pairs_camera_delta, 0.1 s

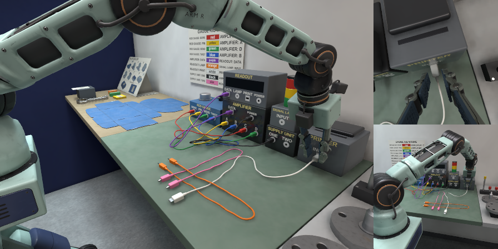R 357 77 604, 35 76 54, 58 28 -76, 28. Base. Camera 355, -3 -94 -35

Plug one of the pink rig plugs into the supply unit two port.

position x=-20 y=-13 z=-16 rotation rx=+0.1 ry=+1.9 rz=+0.7 | base forward=+0 left=+0 turn_left=+0.0
